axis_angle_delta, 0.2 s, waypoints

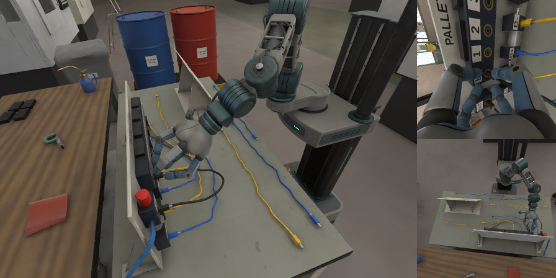R 729 258 229, 80 3 -59, -44 69 -57, 33, tips 0 -25 157, 27 0 156, 0 27 157, -25 0 157. Base. Camera 693 653 632, -18 -74 -65, -96 28 -6

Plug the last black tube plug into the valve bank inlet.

position: -1.7 0.3 2.0; rotation: -0.37 0.93 0.04 0.6; gripper: 0.9; thumb: 0.0 0.7 -0.3; index: -0.9 0.0 -0.4; middle: 0.0 -1.0 -0.4; ring: 1.1 0.0 -0.5
base: 0.0 0.0 0.0
